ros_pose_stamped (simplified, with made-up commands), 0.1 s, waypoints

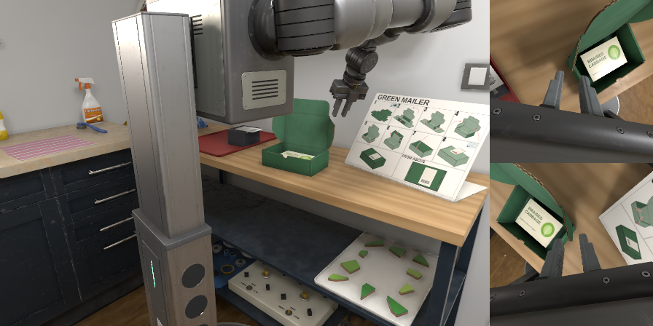R 559 15 217, 15 43 -89, 88 -47 -8, 24. L 475 304 218, 35 -29 -89, -50 -86 8, 24. Base. Camera -389 -677 429, 57 75 -33, 79 -61 -3
right_pose: {position: {x: 0.5591, y: 0.0151, z: 0.2171}, orientation: {x: -0.837, y: -0.493, z: -0.180, w: 0.152}}
right_gripper: {position: 0.0243}
left_pose: {position: {x: 0.4746, y: 0.3045, z: 0.2176}, orientation: {x: 0.941, y: -0.244, z: 0.214, w: 0.099}}
left_gripper: {position: 0.0241}
base: {forward: 0.0000, left: 0.0000, turn_left: 0.000}

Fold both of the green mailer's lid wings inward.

right_pose: {position: {x: 0.5826, y: 0.0029, z: 0.2009}, orientation: {x: -0.718, y: -0.651, z: -0.148, w: 0.194}}
left_pose: {position: {x: 0.4880, y: 0.3258, z: 0.2023}, orientation: {x: 0.872, y: -0.425, z: 0.196, w: 0.145}}
base: {forward: -0.0001, left: 0.0000, turn_left: -0.001}
